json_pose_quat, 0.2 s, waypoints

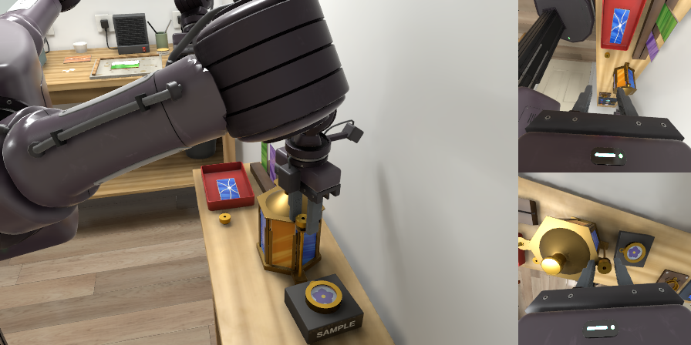R 476 -169 1002, 0 0 -100, 11 -99 0, 35. L 445 196 1123, -14 -59 -80, 97 -24 0, 45. Base. Camera 148 -655 1449, 38 76 -52, 89 -45 -1
{"right": {"position": [0.476, -0.169, 1.002], "rotation": [0.001, 0.998, 0.055, 0.001], "gripper": 0.035}, "left": {"position": [0.445, 0.196, 1.123], "rotation": [0.197, 0.748, 0.582, -0.250], "gripper": 0.045}, "base": [0.000, 0.000, 0.000]}

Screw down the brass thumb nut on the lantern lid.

{"right": {"position": [0.475, -0.169, 1.002], "rotation": [0.000, 0.957, 0.291, 0.000]}}
